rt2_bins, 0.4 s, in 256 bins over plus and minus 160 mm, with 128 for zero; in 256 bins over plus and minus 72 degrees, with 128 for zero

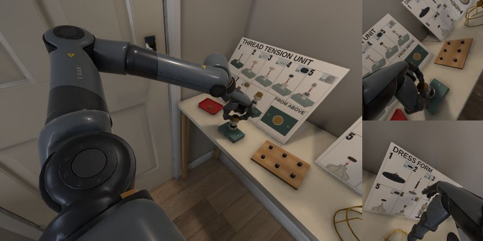R 592 -162 228, 0 0 -100, 88 -48 0, 96, tips 17 -13 122, 29 106 123, 6 107 125, -18 107 121. L 548 258 78, -2 0 -100, -86 51 2, 10, tips 17 -28 107, 25 -63 108, 6 -44 64, -13 -41 58. Camera 105 62 471, 49 55 -67, 75 -66 0

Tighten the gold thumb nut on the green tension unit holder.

0 128 128 128 128 128 128 0 128 128 128 128 128 128 128 128 128 128 128 128 129 126 128 127 127 64 255 128 128 128 128 128 128 128 127 128 128 128 128
